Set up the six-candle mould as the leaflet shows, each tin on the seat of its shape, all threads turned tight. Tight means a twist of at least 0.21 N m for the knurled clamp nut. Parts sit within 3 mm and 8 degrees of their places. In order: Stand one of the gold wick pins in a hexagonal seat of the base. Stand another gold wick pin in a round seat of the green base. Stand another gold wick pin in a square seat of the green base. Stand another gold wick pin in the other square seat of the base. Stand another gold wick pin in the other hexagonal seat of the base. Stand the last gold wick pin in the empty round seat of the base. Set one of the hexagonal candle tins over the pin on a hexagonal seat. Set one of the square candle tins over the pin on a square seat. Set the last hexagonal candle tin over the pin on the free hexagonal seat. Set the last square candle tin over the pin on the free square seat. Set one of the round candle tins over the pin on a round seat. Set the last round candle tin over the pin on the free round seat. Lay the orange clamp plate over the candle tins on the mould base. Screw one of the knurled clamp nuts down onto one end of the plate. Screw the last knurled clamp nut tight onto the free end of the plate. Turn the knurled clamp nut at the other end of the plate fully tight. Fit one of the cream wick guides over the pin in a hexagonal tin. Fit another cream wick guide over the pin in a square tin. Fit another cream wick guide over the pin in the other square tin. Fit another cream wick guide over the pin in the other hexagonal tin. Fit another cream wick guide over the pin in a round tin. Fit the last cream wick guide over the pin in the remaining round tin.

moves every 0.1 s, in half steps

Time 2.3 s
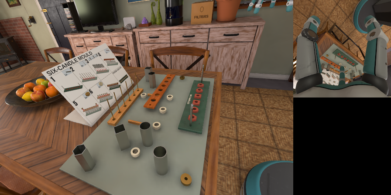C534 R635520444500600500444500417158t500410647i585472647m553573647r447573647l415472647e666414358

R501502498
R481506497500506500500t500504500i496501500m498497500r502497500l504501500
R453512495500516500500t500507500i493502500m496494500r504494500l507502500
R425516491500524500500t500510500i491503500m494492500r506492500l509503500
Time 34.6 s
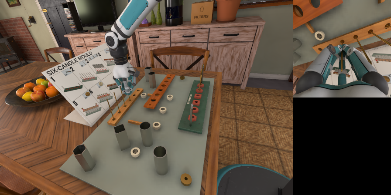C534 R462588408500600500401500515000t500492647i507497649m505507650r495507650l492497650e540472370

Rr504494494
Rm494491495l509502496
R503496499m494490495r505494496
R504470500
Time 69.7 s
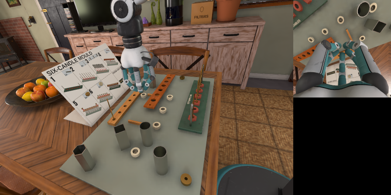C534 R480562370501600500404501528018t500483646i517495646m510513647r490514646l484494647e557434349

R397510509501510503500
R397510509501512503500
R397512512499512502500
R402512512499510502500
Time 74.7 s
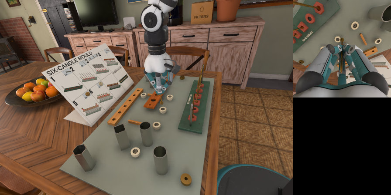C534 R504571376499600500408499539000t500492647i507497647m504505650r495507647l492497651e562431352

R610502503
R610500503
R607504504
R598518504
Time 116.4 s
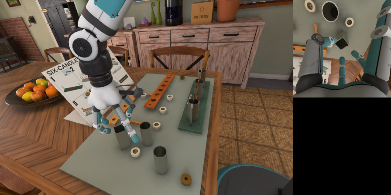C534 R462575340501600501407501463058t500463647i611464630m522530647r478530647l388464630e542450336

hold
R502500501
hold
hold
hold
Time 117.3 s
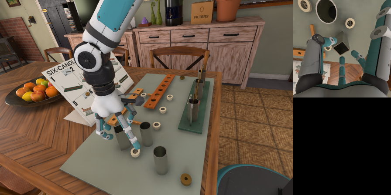C534 R462583340501600500407501463055t500465647i610464631m521529646r479528647l388464630e539454336

R504528500t500502500i502499498m499499500r501498500l499500500
Rt500502500r501499500
Rt500504499i502499498m498498500r502497499l500500501
Rt500502500i502499498m499498500r501498500l499500500
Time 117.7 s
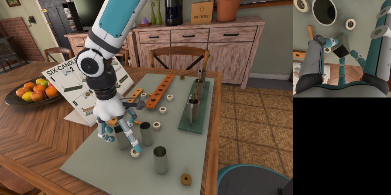C534 R462586340500600500407500463048t500469646i611464631m519527646r481526646l387463629e538456336

Rt500505500m497496500r503496500
hold
Rt500504500i502500498m498496500r503496500
Rt500505500m497496500r503496500
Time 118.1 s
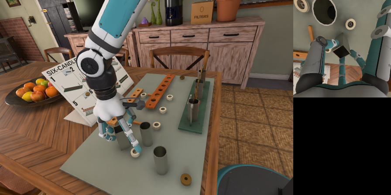C534 R462586340500600500407500463041t500472647i612463630m517524646r483523647l387464629e538456336

Rt500499500r501500500
Rt500502499m500500499r501499499
Rt500505497i501500499m499498498r502496498l502500502
Rt500509496i498500501m497496497r504494497l506501505
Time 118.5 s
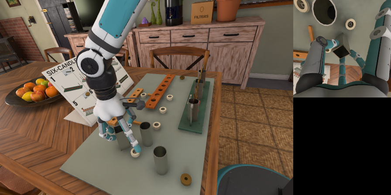C534 R462586340500600500407500463039t500473646i610465632m516523646r484522646l388464630e538456336

Rt500510496i495501504m496494498r504493497l506502505
Ri494502505l506502505
Ri496502503m497494498l506502505
Rt500508497i497501502l506502505
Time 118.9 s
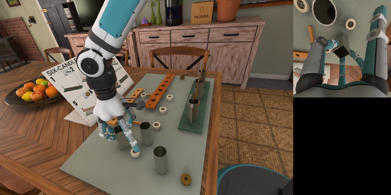C534 R462586340500600500407500463038t500474646i601467639m515522646r485522646l395466636e538456336

Rl506502504
Rl506502504
R502494501l505502503
R502468501i502499498l506502504
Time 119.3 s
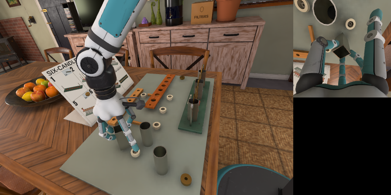C534 R462585340500600500407500463038t500473646i597468642m515522646r485522646l402468640e538455336

R502436501
R503410499
R504398500
R505394503
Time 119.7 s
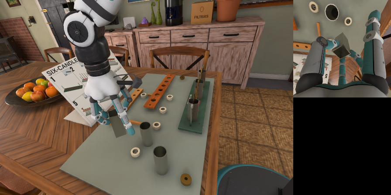C534 R462565340500600500407500463038t500473646i595469643m515522646r485522646l406470644e545445336

R512398507500502500500
R534412521500510500500m498493497r503493497
R556428535500516500500
R575452546500520500500
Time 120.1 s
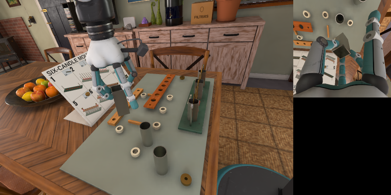C534 R471547345499600500404499471037t500473646i595469643m516522646r485522646l406470644e556433337

R586472552500524500500
R591484555499526497500
R590488556499526497500
R592488557501524498500
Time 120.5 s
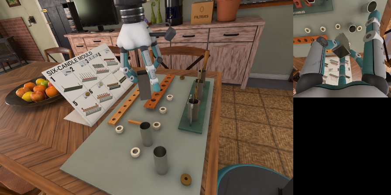C534 R490543357500600499401500490037t500473647i595469643m516522646r485522646l406470644e570423340

R592488557501524498500
R593488556500526500500
R591488555500526500500
R590488556501524498500
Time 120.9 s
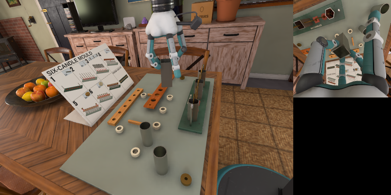C534 R509540369499600499400499509037t500473647i595469643m516522646r485522646l406470644e584416343

R590488556501524498500
R590488556501526498500
R592488557501526498500
R590496556501524498500
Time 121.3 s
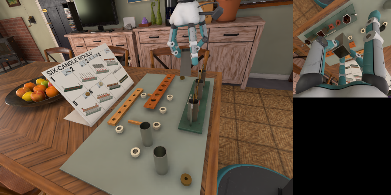C534 R529538382500600500404500528037t500473647i595469643m516522646r485522646l406470644e596413342

R586512552501524498500
R566544541501520498500t500509496m498494498r502493498
R545574530500512500500
R522592514
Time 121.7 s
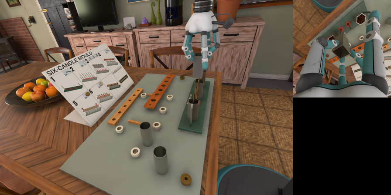C534 R541546389500600499408500539037t500473646i595469643m516522646r485522646l406470644e598413346

R507598504501502498500
R502600501
R502598501502500501500
R503586499
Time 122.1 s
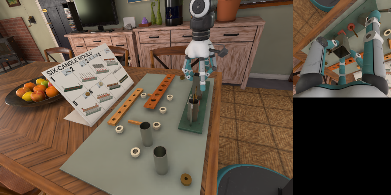C534 R541570390500600500408501540037t500473646i595469643m516522646r485522647l406470644e584420357

R503568499
R503538499
hold
hold
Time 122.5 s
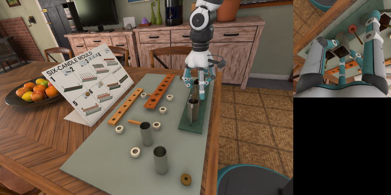C534 R541577390500600500408500540037t500473646i595469643m516522646r485522647l406470644e577424362

hold
hold
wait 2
R502508501
R502516501m499494498r501492497
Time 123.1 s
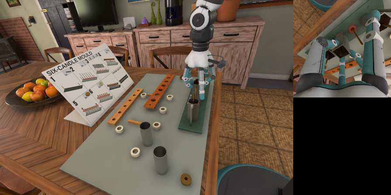C534 R541577390500600500408500540037t500473646i595469643m516522646r485522647l406470644e577425362

R503520499
R503520499
R503518499
R502516501
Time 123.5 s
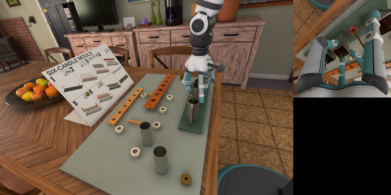C534 R541581390500600500408500540037t500473647i595469643m516522646r484521647l406470644e574427364

hold
R503504499
hold
hold
R504502502t500507497i504499497m499495498r501495498
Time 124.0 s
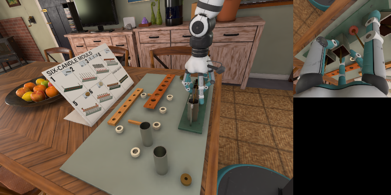C534 R541582390500600500408500540037t500473646i595469643m516521646r485521646l406470644e574428365

Rt500502499i501500499m500498499r500498499
R503502499t500499500i501500500m500501500r499500500
Rr499500500
Rt500499500m501501500r499501500
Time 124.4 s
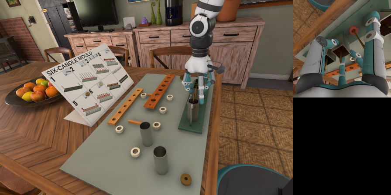C534 R541582390500600500408500540040t500471647i594469644m516523646r484522646l406470644e574428365

hold
Rt500497500i504499498m503503500r497503500l497499498
Rt500495500i508497495m504504500r496505500l491497494
Rt500496500i512496491r497504500l487496491
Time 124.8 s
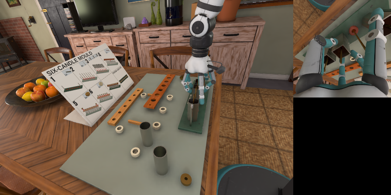C534 R542582390500600500408500540046t500468647i598468641m518525646r482525646l403469642e574428365

R502500501i508497494l487496490
R502496501t500499500i507498495m501502501r499502500l490497492
R502470501t500499500i506498495l493498494
R499444497
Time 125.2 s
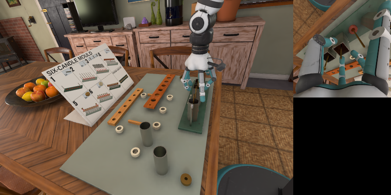C534 R541578390500600500408500540053t500466647i608465634m521528647r480528646l389464631e576426363

R485426485t500499500
R468426471i504499496l499499499
R447452455l499499499
R433482443
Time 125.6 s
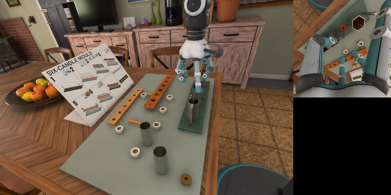C534 R533565382500600500408500540054t500465647i610464632m521528647r480528646l387463629e582419353

R425502436i503499497
R424508435i503499497
R425510436i504499496
R427510437i503499497
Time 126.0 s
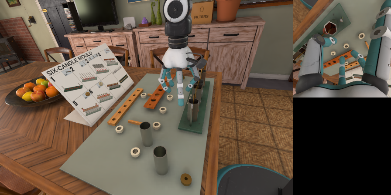C534 R516566368500600501408500540054t500465647i611464631m521528647r480528646l387463629e574422348

R426512434
R426512434
R425510436
R425510436
